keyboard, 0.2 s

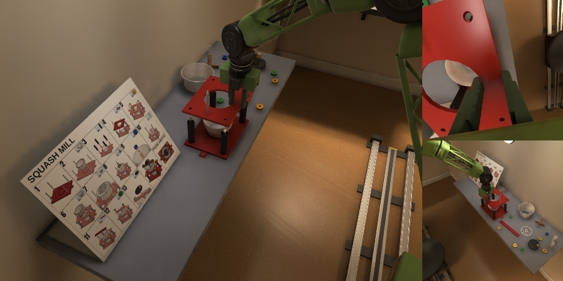R 92 701 835, 0 100 0, 90 0 -43, 30. Base. Camera 855, 1 72 70, 100 -1 0

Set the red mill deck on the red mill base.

> a1 f9 s1 x29
